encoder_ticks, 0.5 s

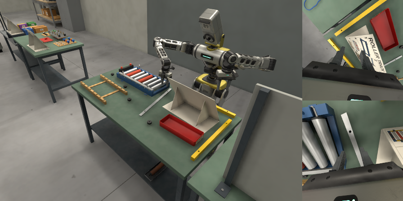R joints 105 52 -115 118 -88 75 -122, 385 -208 110, 0 0 -100, -10 100 0, 44. L joints 130 59 -110 93 -69 103 79, 429 329 318, 0 0 -100, 72 -69 0, 47. Torso joints 416. Base. Camera 1467 769 937, -56 -60 -57, -73 68 0
3244,2643,744,3389,1050,2901,657,44,3523,2715,797,3106,1261,3223,2951,47,416,0,0,2048

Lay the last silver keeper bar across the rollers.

3225,2627,744,3389,1035,2888,599,44,3522,2715,797,3106,1261,3223,2951,47,416,0,0,2048
